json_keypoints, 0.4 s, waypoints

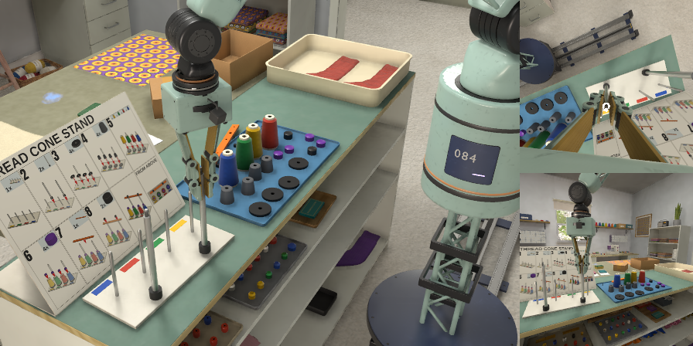R 708 -449 191, 0 0 -100, 87 -50 0, 12. Base. Camera 1592 202 931, -73 -42 -54, -50 87 1
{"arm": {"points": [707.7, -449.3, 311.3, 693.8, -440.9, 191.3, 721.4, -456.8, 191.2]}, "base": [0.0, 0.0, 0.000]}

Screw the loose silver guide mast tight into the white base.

{"arm": {"points": [706.9, -450.5, 311.3, 703.5, -440.8, 191.3, 710.7, -459.5, 191.3]}, "base": [0.2, 0.0, 0.000]}
